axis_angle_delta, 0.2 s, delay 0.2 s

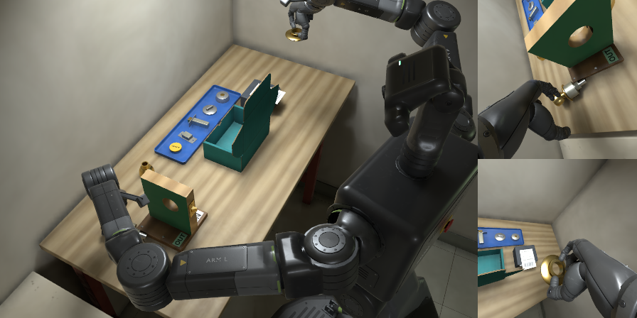R 551 -377 1192, 0 0 -100, 87 -49 0, 22, tips 17 21 107, 17 71 108, 7 45 63, -10 43 56, -22 41 51. L 578 360 938, 3 41 -91, -53 78 34, 68, tips 15 -5 124, 24 -88 126, 6 -89 125, -10 -40 66, -21 -40 59. Base. Camera -145 623 1939, 46 -49 -74, -73 -68 0

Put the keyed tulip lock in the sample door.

right position: 0.2 0.0 -0.1; rotation: 0.00 1.00 0.07 0.1; gripper: 0.6; thumb: 0.0 0.4 -0.1; index: 0.0 -0.5 -0.1; middle: 0.0 0.0 0.0; ring: 0.0 -0.1 0.0; little: 0.1 0.0 0.0
left position: 0.6 -2.8 -3.8; rotation: -0.83 -0.43 -0.36 3.4; gripper: 6.8; thumb: 0.0 0.0 0.0; index: 0.0 0.0 0.0; ring: 0.0 0.0 0.0; little: 0.0 0.0 0.0
base: 0.0 0.0 0.0
